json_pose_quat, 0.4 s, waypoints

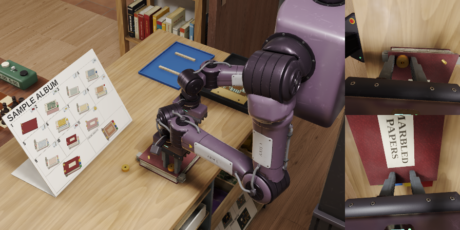R 434 -35 50, 0 0 -100, 100 0 0, 30. L 387 140 54, -1 0 -100, 100 -4 -1, 33. Base. Camera -229 1032 1204, 43 -62 -65, -83 -56 0
{"right": {"position": [0.434, -0.035, 0.050], "rotation": [0.000, 0.707, 0.708, 0.000], "gripper": 0.030}, "left": {"position": [0.387, 0.140, 0.054], "rotation": [0.001, -0.721, -0.692, 0.003], "gripper": 0.033}, "base": [0.000, 0.000, 0.000]}

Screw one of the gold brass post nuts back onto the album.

{"right": {"position": [0.433, -0.035, 0.047], "rotation": [0.000, 0.706, 0.708, -0.002]}, "left": {"position": [0.388, 0.141, 0.053], "rotation": [0.004, -0.350, -0.937, 0.002]}}
